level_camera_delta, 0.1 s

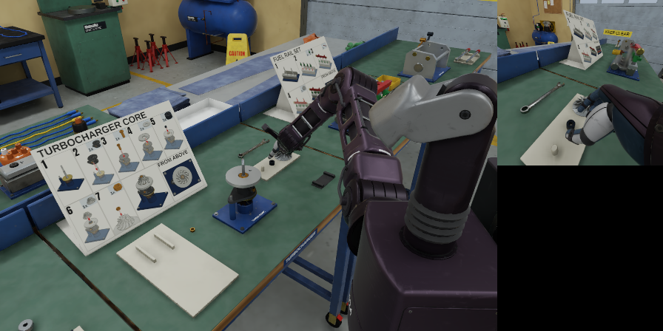R 66 647 1088, -47 82 32, 53 -3 85, 22, tips 13 15 105, 12 63 105, 5 36 63, -9 34 55, -18 33 50. Base. Camera 716, -2 54 84, 100 3 0

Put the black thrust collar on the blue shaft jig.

R500509502502498502499t500500500i500500500m500500500r500500500l500500500 B500500500
